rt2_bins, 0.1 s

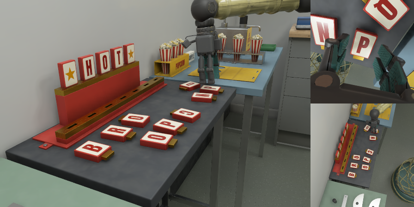R 697 -79 57, -13 -2 -99, 23 -97 -1, 61. Camera 254 782 320, 59 -73 -35, -78 -62 -2

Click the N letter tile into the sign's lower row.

0 128 128 128 128 128 128 116
